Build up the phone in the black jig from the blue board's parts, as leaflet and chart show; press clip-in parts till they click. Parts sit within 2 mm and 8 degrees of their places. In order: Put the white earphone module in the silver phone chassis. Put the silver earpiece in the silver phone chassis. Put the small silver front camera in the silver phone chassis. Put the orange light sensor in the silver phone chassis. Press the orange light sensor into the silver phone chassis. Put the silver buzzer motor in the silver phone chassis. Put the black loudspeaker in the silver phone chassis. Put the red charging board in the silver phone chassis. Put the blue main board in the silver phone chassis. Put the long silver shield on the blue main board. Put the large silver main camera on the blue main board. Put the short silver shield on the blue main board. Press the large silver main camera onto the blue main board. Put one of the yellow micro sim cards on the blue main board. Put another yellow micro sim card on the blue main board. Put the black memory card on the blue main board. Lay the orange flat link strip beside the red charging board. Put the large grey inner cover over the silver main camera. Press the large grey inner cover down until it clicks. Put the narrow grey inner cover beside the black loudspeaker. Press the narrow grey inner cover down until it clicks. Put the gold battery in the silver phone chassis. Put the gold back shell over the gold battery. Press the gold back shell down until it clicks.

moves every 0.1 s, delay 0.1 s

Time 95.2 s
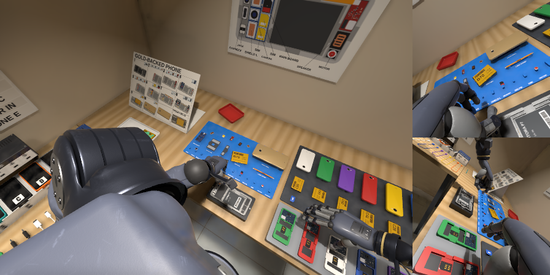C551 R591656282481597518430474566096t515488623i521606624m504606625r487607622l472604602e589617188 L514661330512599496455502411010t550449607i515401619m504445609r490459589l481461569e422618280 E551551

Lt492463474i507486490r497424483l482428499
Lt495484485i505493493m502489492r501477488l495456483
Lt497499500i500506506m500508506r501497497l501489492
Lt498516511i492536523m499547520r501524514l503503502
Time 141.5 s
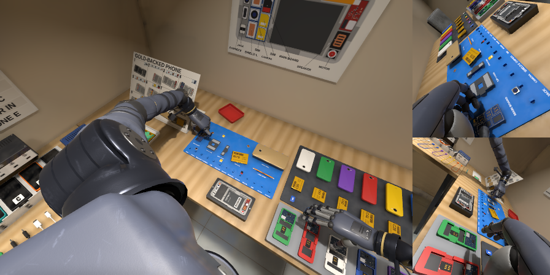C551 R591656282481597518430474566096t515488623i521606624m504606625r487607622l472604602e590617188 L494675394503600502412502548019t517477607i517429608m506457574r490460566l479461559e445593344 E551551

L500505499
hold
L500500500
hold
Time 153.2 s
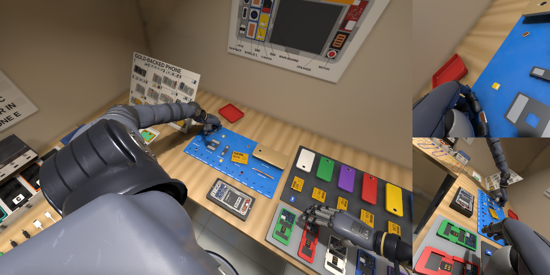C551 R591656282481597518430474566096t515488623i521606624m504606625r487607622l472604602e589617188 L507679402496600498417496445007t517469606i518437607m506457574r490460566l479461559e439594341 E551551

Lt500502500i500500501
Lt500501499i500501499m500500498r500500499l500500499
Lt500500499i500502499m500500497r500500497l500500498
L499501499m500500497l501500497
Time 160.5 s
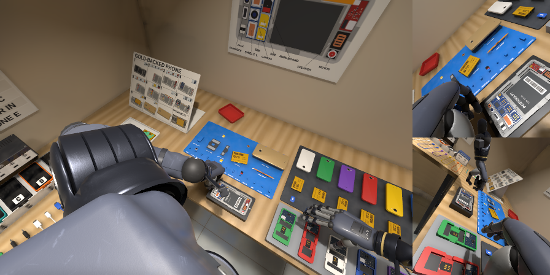C551 R591656282481597518430474567096t515488623i521606624m504606625r487607622l472604602e590617188 L507666327493599491433489426003t518466605i518440607m506457573r490460565l479460559e417592326 E551551

L492499526496517503500i500500501
L491500527496517502500
L491500528496518501500
L491499528497518501500
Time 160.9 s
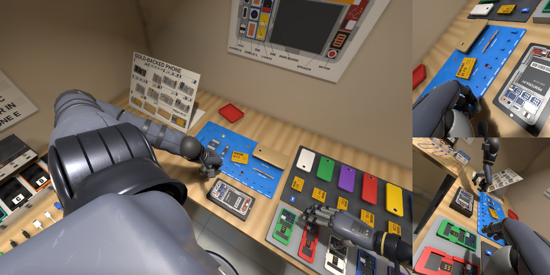C551 R591656282481597518430474566096t515488623i521606624m504606625r487607622l472604602e589617188 L503665338486598487417481447006t517468606i518438608m506457574r490460566l478461560e418576337 E551551

L491499527498517501500
L490500527499517500500
L490500527499517499500
L490500527499518498500
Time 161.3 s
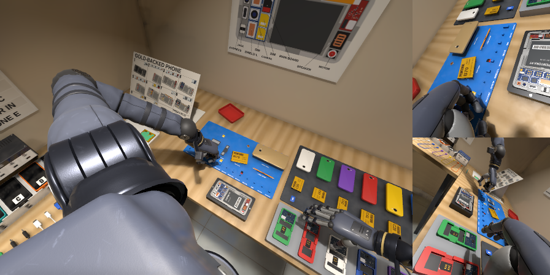C551 R591656282481597518430474566096t515488623i521606624m504606625r487607622l472604602e589617188 L499665350482598488407479471006t517468606i518438608m506457574r490460566l478461560e420567342 E551551

L490500527499518497500
L491500526499518497500
L491500524498517496500
L492500523498517495500
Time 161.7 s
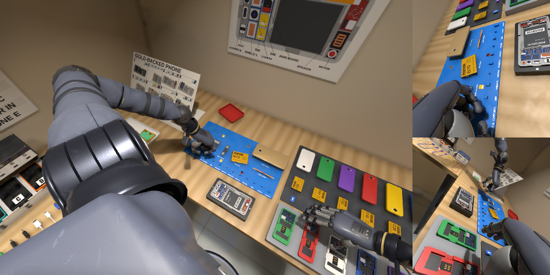C551 R591656282481597518430474566096t515488623i521606624m504606625r487607622l472604602e590617188 L495665362483598491402482496006t517468606i518438608m506457574r490460566l478461560e422566343 E551551

L492501521498518494500
L493501520498518494500
L493502518497517494500
L494504516497517494500
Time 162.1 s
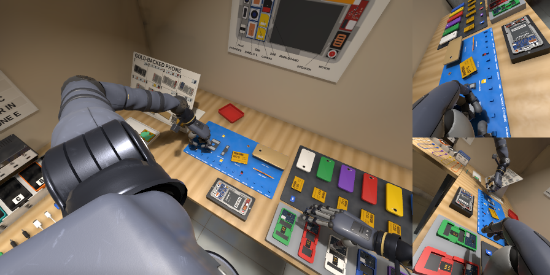C551 R591656282481597518430474566096t515488623i521606624m504606625r487607622l472604602e590617188 L492665371489599492403491522006t517468606i518438608m506457574r490460566l478461560e423573342 E551551

L495505514497517494500
L496507511497514495500
L497511507
L499511503499502500500
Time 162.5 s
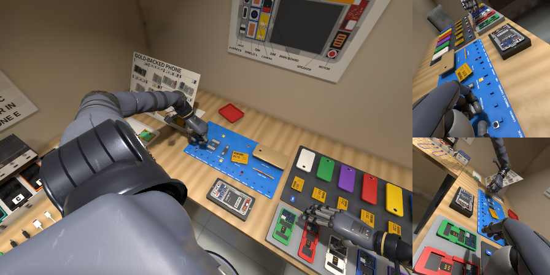C551 R591656282481597518430474566096t515488623i521606624m504606625r487607622l472604602e590617188 L490667377496599489410501544006t517468606i518438608m506457574r490460566l478461560e430584342 E551551

hold
L500501501
hold
hold
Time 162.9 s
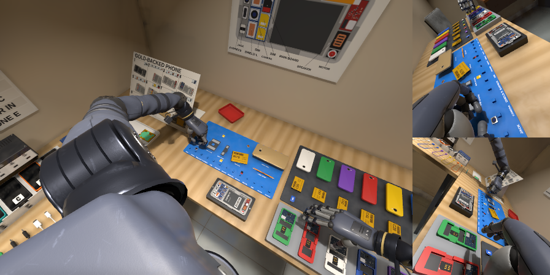C551 R591656282481597518430474566096t515488623i521606624m504606625r487607622l472604602e590617188 L490670378496599488411502545006t517468606i518438608m506457574r490460566l478461560e432587342 E551551

L498509496
L496518494
L497520495
L499516498
L500511499
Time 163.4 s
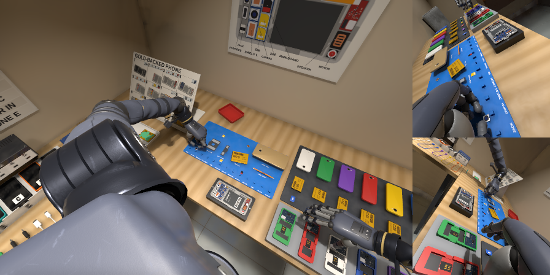C551 R591656282481597518430474566096t515488623i521606624m504606625r487607622l472604602e590617188 L488676377496599488411502545006t517468606i518438608m506457574r490460566l478461560e433590340 E551551

L500506500
L500502500
hold
Lt500496500i500504500
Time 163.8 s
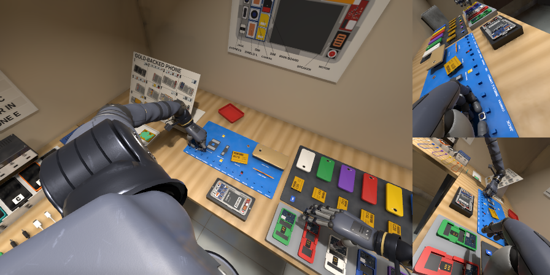C551 R591656282481597518430474566096t515488623i521606624m504606625r487607622l472604602e589617188 L489679376496599488411502545006t517469606i518438608m506457574r490460566l478461560e435592340 E551551

Lt500495500i500505500
Li500505500
Li501505500
Lt500501499i500502498m500500499r500500499l500500499
Lm500500498r500499498l500500498
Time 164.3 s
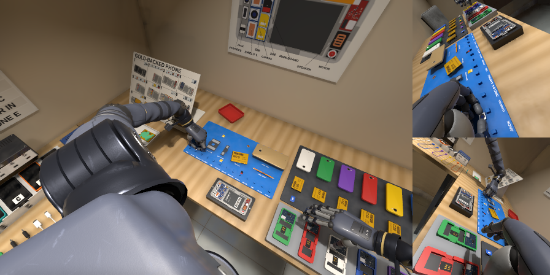C551 R591656282481597518430474566096t515488623i521606624m504606625r487607622l472604602e589617188 L489679377496599488411502545001t517465607i518442609m506457574r490460566l478461560e435592340 E551551

Li500501498m500500497r500500497l501500497
L500498500t500498500i500502500m500500497r500500497
L500496500r500500498
L500492500m500500498l500499499
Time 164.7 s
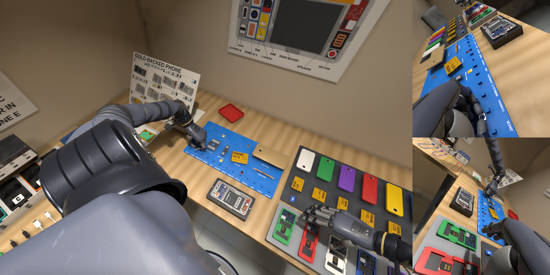C551 R591656282481597518430474566096t515488623i521606624m504606625r487607622l472604602e590617188 L488679376496599488411501545001t517466606i519443607m507457571r490460563l479461557e435592340 E551551

L500490499
L500493500t501497498
L500497500
hold
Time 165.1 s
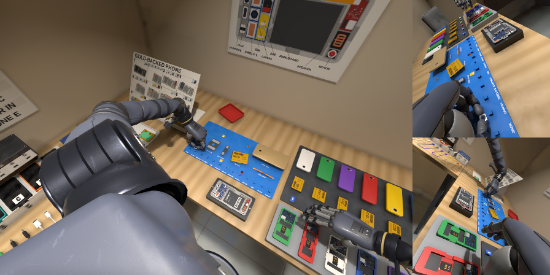C551 R591656282481597518430474566096t515488623i521606624m504606625r487607622l472604602e590617188 L488676376496599488411501545001t517466607i518443608m507456569r490460562l479460556e433590340 E551551

hold
L500493499
L501485498
L504478491e487479503
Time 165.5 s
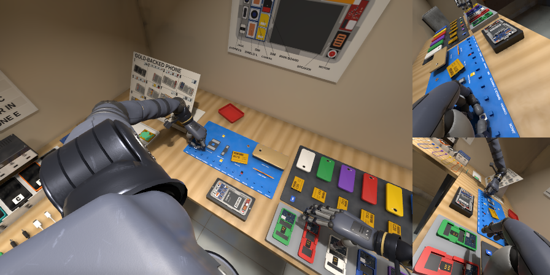C551 R591656282481597518430474566096t515488623i521606624m504606625r487607622l472604602e589617188 L488675376496599488411501545001t518466606i518443608m507457569r490460562l479460556e432589340 E551551

L509476482
L514482470499501500500
L520489459498501500500
L523495453498501500500
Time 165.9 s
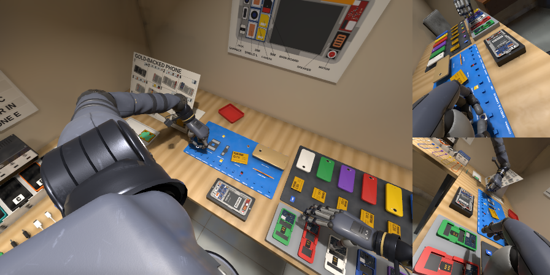C551 R591656282481597518430474566096t515488623i521606624m504606625r487607622l472604602e590617188 L492666369495599488411501546001t518466606i518443608m507457569r490460562l479460556e426580341 E551551

L523499452498501501500
L523500451498501501500
L523500452498501500500
L522500453498502500500t500498500i501503499r500499499
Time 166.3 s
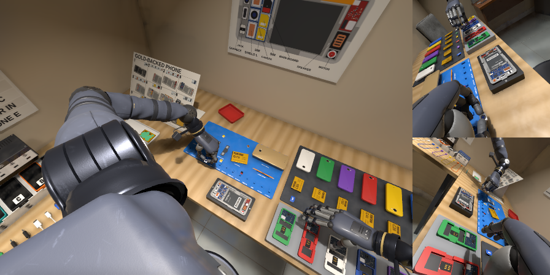C551 R591656282481597518430474566096t515488623i521606624m504606625r487607622l472604602e589617188 L502665349494599486412501547001t518466606i518443608m507457569r490460562l479460556e424579341 E551551

L522501455e506510500
L520504460499501500500
L516508467498501500500
L511513477
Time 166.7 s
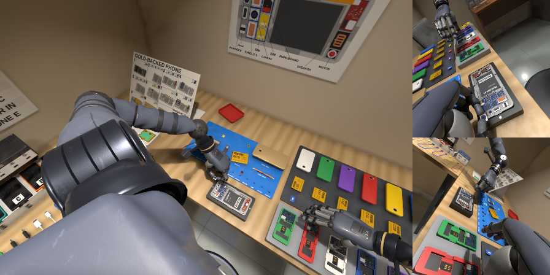C551 R591656282481597518430474566096t515488623i521606624m504606625r487607622l472604602e589617188 L511666329493598484413502549001t518466607i519443608m507457569r490459561l479460556e426583340 E551551

L507517485499501500500
L503516492
L501512498
L500506500
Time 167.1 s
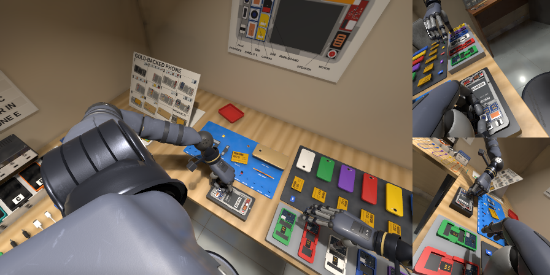C551 R591656282481597518430474566096t515488623i521606624m504606625r487607622l472604602e590617188 L515672322492598482414502550001t518466607i519444608m507457569r490459561l479460556e429590338 E551551

hold
hold
hold
hold
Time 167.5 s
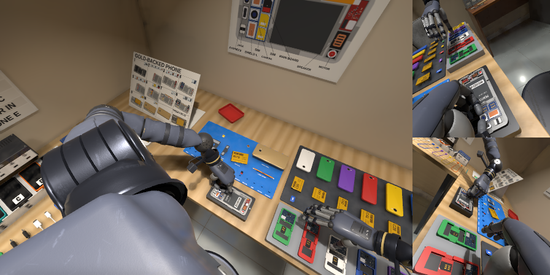C551 R591656282481597518430474566096t515488623i521606624m504606625r487607622l472604602e589617188 L515674322492598482413502550001t518466607i519444608m507457569r490459561l479460556e430591337 E551551

Lt500499499i500501499
Lt499500500i500501500
Lt500502500i500498500
Lt500503500i500497500
Li499495500m500500501r500500501
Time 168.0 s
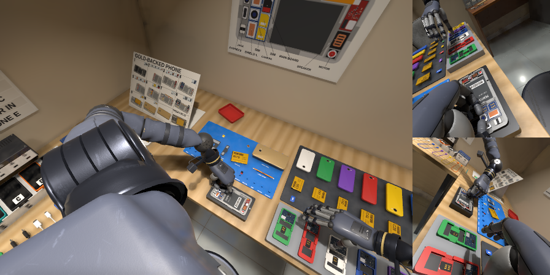C551 R591656282481597518430474566096t515488623i521606624m504606625r487607622l472604602e589617188 L515674322492598482413502550001t517466607i519443608m507457569r490459561l479460556e430591337 E551551

Lt501500500m500500503r500500502l500500502
L500499500t500499500m500500504r500501503l500501502
L500498500r500501503l500501503
L500495500m500500502
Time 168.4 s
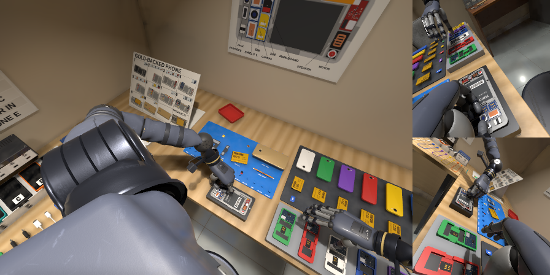C551 R591656282481597518430474566096t515488623i521606624m504606625r487607622l472604602e589617188 L515673322492598482413502550005t518468607i518438609m507457572r490459563l479460557e430591337 E551551

L500492500r500500502
L500492500i500500499
hold
hold
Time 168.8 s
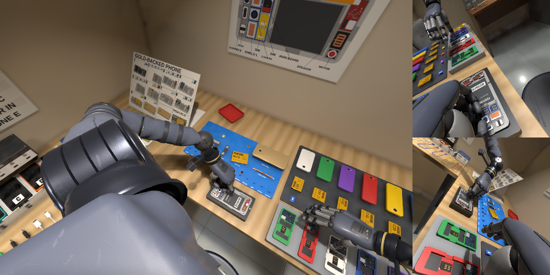C551 R591656282481597518430474566096t515488623i521606624m504606625r487607622l472604602e589617188 L515671322492598482414502550005t518468607i518438608m507457574r490460566l478461559e429589338 E551551

hold
L502493502500499500500t500501500
L504487506500498500500
L509487516501492500500
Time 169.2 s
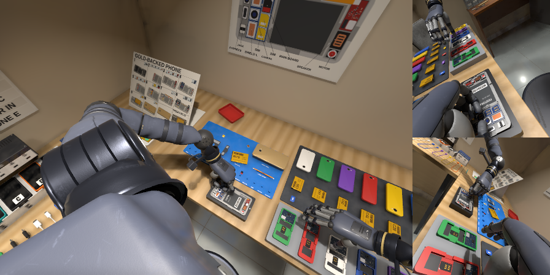C551 R591656282481597518430474566096t515488623i521606624m504606625r487607622l472604602e589617188 L515669323493598482413502549005t518468607i518438608m507457574r490460566l478461559e429589338 E551551

L514490525501486500500
L520494535501483500500
L524497541501483499500
L527499544502483499500
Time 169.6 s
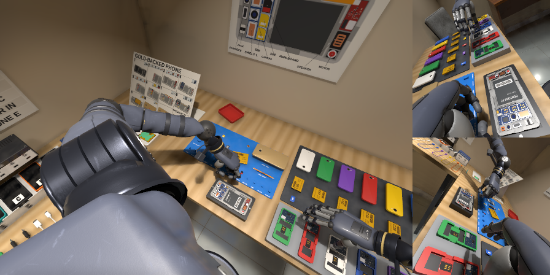C551 R591656282481597518430474566096t515488623i521606624m504606625r487607622l472604602e590617188 L522665335496598482405502531006t517468607i518438608m507457574r490460566l478461559e430587340 E551551

L527500545502482500500
L528499546502482500500
L528499546502483500500
L527500546502483500500
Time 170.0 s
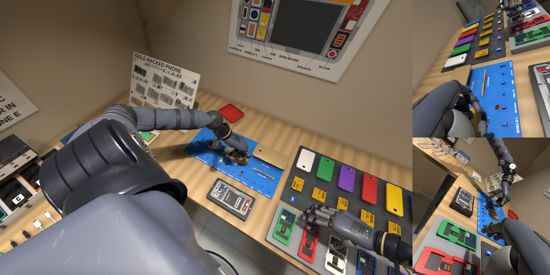C551 R591656282481597518430474566096t515488623i521606624m504606625r487607622l472604602e589617188 L534665355501599484400502505006t517468607i518438608m507457574r490460566l478461559e438593341 E551551

L526501545502483500500e527508505
L525501541502483500500
L523502537502482500500
L519505531502482500500
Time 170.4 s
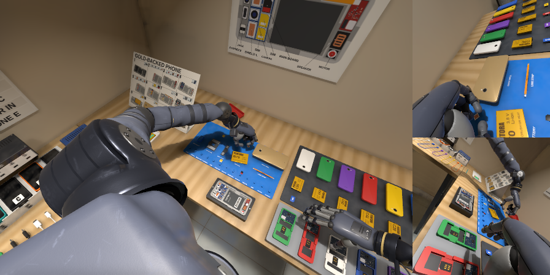C551 R591656282481597518430474567096t515488623i521606624m504606625r487607622l472604602e589617188 L545665373504599486402502480006t517468607i518438608m507457574r490460566l478461559e449597343 E551551

L515508525503484501500
L509512516502490501500
L504514507501496500500
L501510502
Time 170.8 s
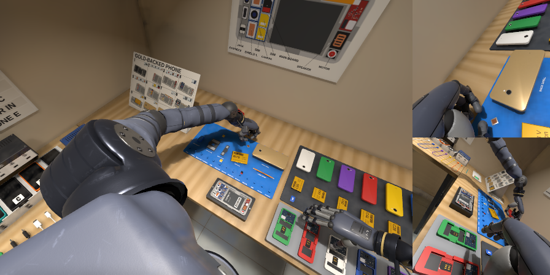C551 R591656282481597518430474566096t515488623i521606624m504606625r487607622l472604602e589617188 L550669383506599489408501462006t517468607i518438608m507457574r490460566l478461559e458600343 E551551

L500504500
hold
hold
L501509497
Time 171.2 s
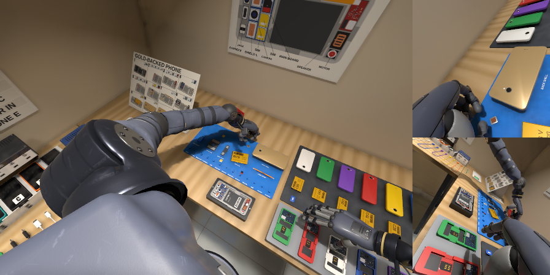C551 R591656282481597518430474566096t515488623i521606624m504606625r487607622l472604602e590617188 L551671383506599489408502462006t517468607i518438608m507457574r490460566l478461559e459601342 E551551

L502518494
L502521494
L501516498
L500511500
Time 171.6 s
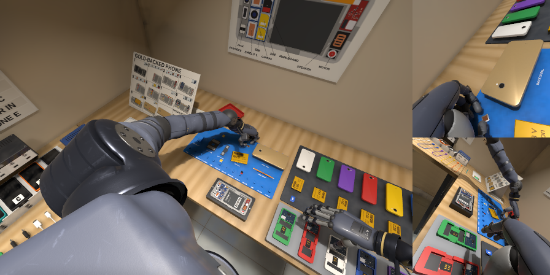C551 R591656282481597518430474566096t515488623i521606624m504606625r487607622l472604602e589617188 L551678381506599489408501462006t517468607i518438608m507457574r490460566l478461559e461604340 E551551

L500505500
L500502500
Lt500496500i501504500
Lt500495500
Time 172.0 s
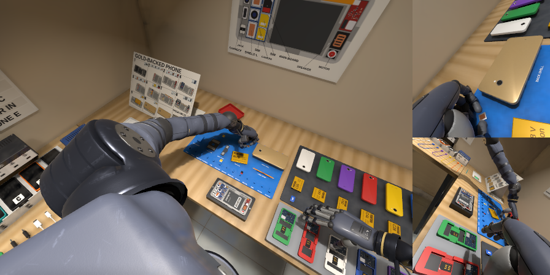C551 R591656282481597518430474566096t515488623i521606624m504606625r487607622l472604602e590617188 L552680381506599489408502462005t518468606i518438608m507457574r490460566l478461559e463605340 E551551

Li500505500
Li500505500
Lt500502500i500501500
Lt500501499i500501499m500500498r500500498l500500499
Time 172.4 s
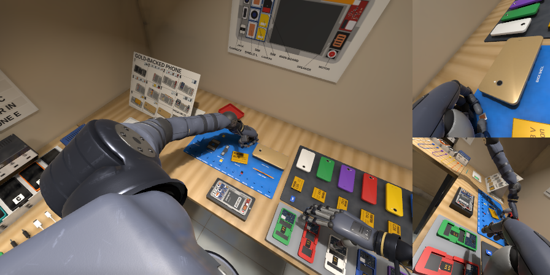C551 R591656282481597518430474566096t515488623i521606624m504606625r487607622l472604602e590617188 L552679381506599489408502462001t517465607i518442608m507457574r490460566l478461559e463605340 E551551

Lt500499499i500502499m500500497r500500497l500500498
L499500500l501500497
L499497500m500500498r499500497l501499498
L500493500
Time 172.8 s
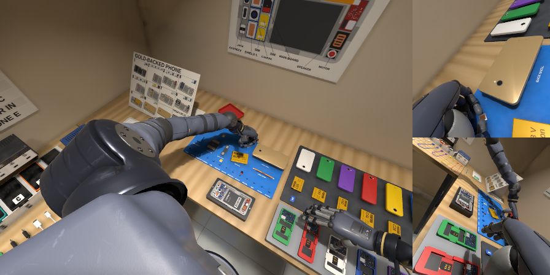C551 R591656282481597518430474566096t515488623i521606624m504606625r487607622l472604602e589617188 L551679381506599489408502462001t518466606i518443608m507457571r491460563l479461557e463605340 E551551

L500490500t500497499m500500499r500499499
L500492500
hold
Li500502499
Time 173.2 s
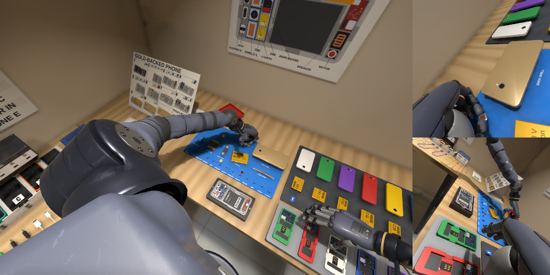C551 R591656282481597518430474566096t515488623i521606624m504606625r487607622l472604602e590617188 L552676381506599489408502462001t517466606i518443608m507457570r490459562l479460556e461604340 E551551

hold
L500499500
L500492500
L499484498500501500500
L494477491500505500500
L487475481500510500500
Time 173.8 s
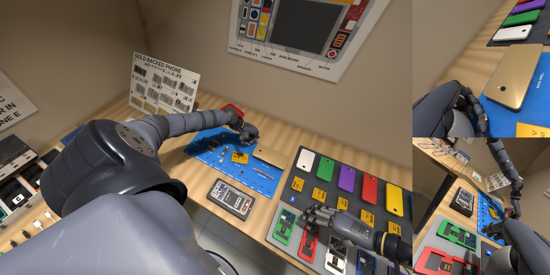C551 R591656282481597518430474566096t515488623i521606624m504606625r487607622l472604602e589617188 L551673381506599489407502462001t517466606i518443608m507457570r490459562l479460556e460602341 E551551

L480481469500515500500
L474490458500518500500
L470496453499520500500e466484500
L470499451499520500500e469483499
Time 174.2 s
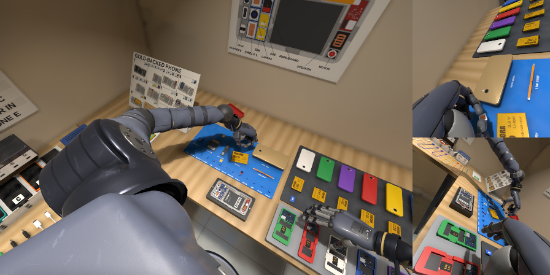C551 R591656282481597518430474566096t515488623i521606624m504606625r487607622l472604602e589617188 L544665369504599489402502481001t517466606i518443608m507457570r490459562l479460556e447597342 E551551

L470501451499520500500e473484498
L470501451499520500500
L470501452499520500500
L471501454499520501500
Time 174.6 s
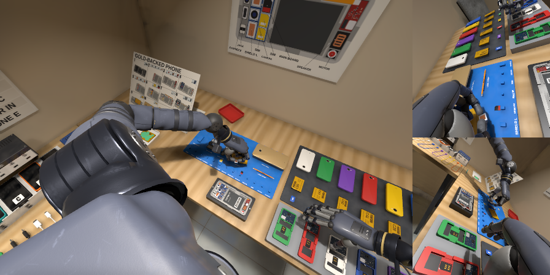C551 R591656282481597518430474566096t515488623i521606624m504606625r487607622l472604602e589617188 L531665348501599489401502511001t517466606i518443608m507457570r490459562l479460556e435590341 E551551

L474504459499520501500
L478509465499519500500
L484514474499515500500
L490518483499511500500
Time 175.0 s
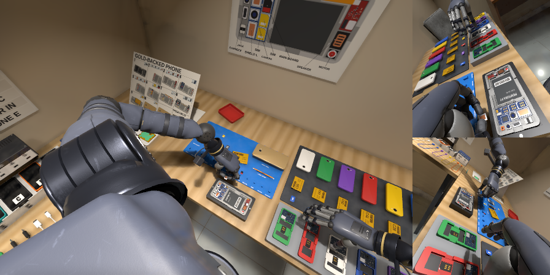C551 R591656282481597518430474566096t515488623i521606624m504606625r487607622l472604602e590617188 L520667330497599489408502538001t517466606i518443608m507457570r490459562l479460556e429586340 E551551

L496517492
L498513498
L499507499
hold
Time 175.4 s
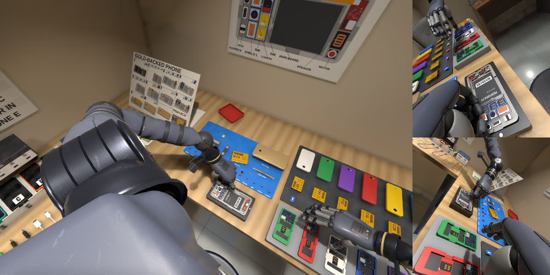C551 R591656282481597518430474566096t515488623i521606624m504606625r487607622l472604602e589617188 L517673326496599488412502547001t517466606i518443608m507457570r490459562l479460556e430589338 E551551

L500500500
hold
hold
hold
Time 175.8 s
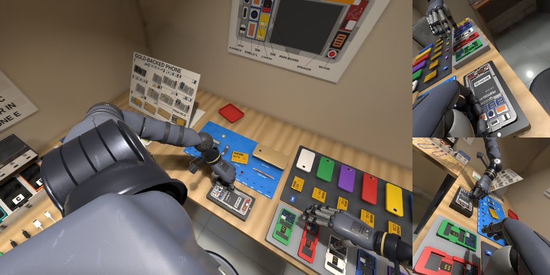C551 R591656282481597518430474566096t515488623i521606624m504606625r487607622l472604602e589617188 L517674326496599488412502547001t517466606i518443608m507457570r490459562l479460556e430590338 E551551

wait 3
Lt500498499
Lt500499500i500501500
Lt500501500i500499500
Lt500502500i500498500
Lt500503500i500497500
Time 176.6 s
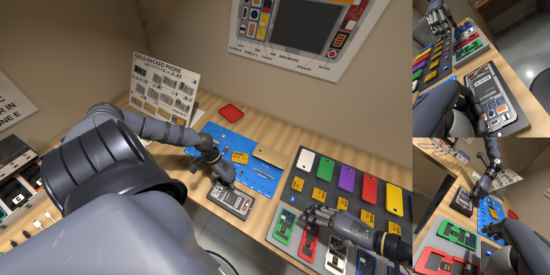C551 R591656282481597518430474566096t515488623i521606624m504606625r487607622l472604602e589617188 L517674326496599488412502547001t517466606i518443608m507457570r490459562l479460556e430590338 E551551

Lt500501500i499496500m500500502r500500502l500500501
Lm500500503l500500502
L500499500
L500498500m500500502r500501502
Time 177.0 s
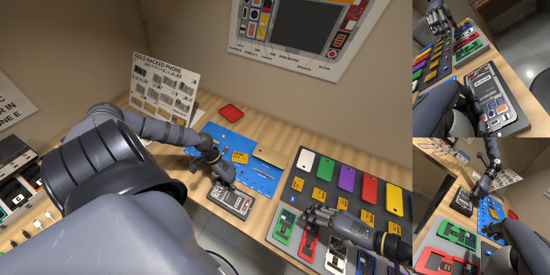C551 R591656282481597518430474566096t515488623i521606624m504606625r487607622l472604602e589617188 L517674326496599488412502547005t517467606i518438608m507457572r490459564l479460558e430590338 E551551

L500495500l500501501
L500491500
L500492500m499500501
Ll500500501
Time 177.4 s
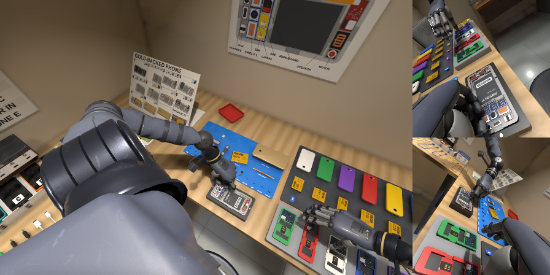C551 R591656282481597518430474566096t515488623i521606624m504606625r487607622l472604602e589617188 L517671326496599488412502547005t517467606i518438608m507457573r491460565l479461559e429588339 E551551

hold
hold
L500495500500498499500i500501499
L499490500500495497500
L498489500500491494500
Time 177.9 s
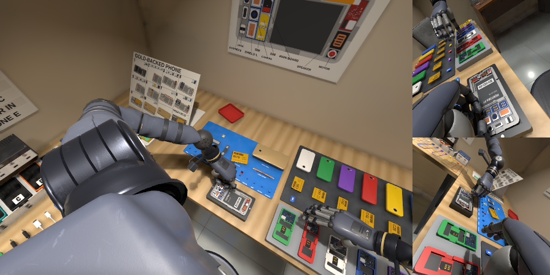C551 R591656282481597518430474566096t515488623i521606624m504606625r487607622l472604602e589617188 L517670326497599488411503545005t517467606i518438608m506457574r490460565l478461560e429587339 E551551

L498490500500487492500
L497491500500486491500
L497492500500486491500
L497493500501486491500
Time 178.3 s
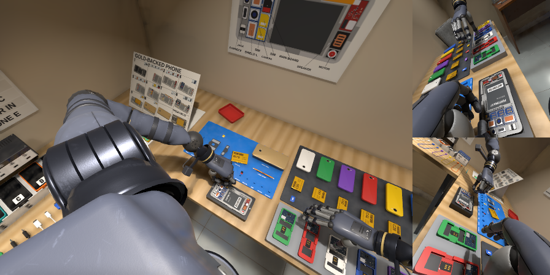C551 R591656282481597518430474566096t515488623i521606624m504606625r487607622l472604602e590617188 L516665326511599489405513528004t517467606i518438608m506457574r490460565l478461560e423580339 E551551

L498493499501486492500
L498494498501488492500e488497491
L499495498501489493500e480511478
L498496497502489493500e476523465
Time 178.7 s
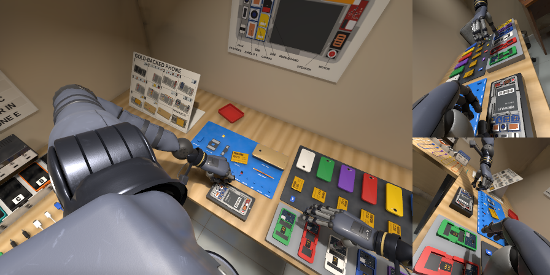C551 R591656282481597518430474566096t515488623i521606624m504606625r487607622l472604602e589617188 L516662326524597494404525510004t517467606i518438608m506457574r490460565l478461560e418575337 E551551

L498496499503487492500e472530451
L496497501503488494500e475529449
L497499501502493497500
hold
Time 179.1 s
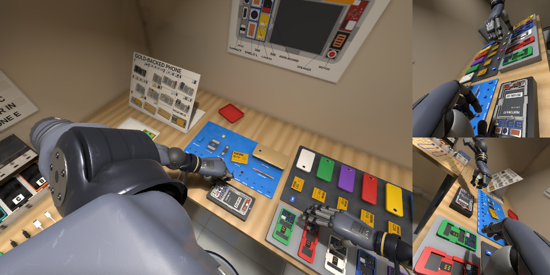C551 R591656282481597518430474566096t515488623i521606624m504606625r487607622l472604602e590617188 L516661326534594502406534495004t517467606i518438608m506457574r490460565l478461560e408585320 E551551

hold
hold
L499500500
hold
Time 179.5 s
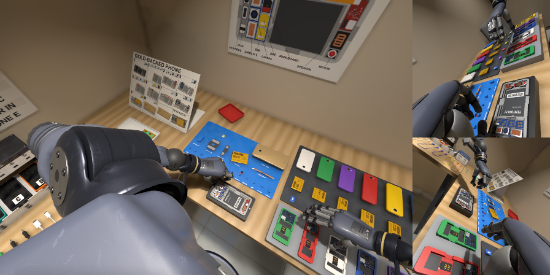C551 R591656282481597518430474566096t515488623i521606624m504606625r487607622l472604602e589617188 L515661326534594502406534495004t517467606i518438608m506457574r490460565l478461560e407587317 E551551

Lt507496502i499495504m500500502r500500501
Lt530482501i497474511m499494525r500502510l500500502
Lt544465492i500443505m498456550r497482543l498496524
Lt539452478i509429486m498411538r493434551l488466544
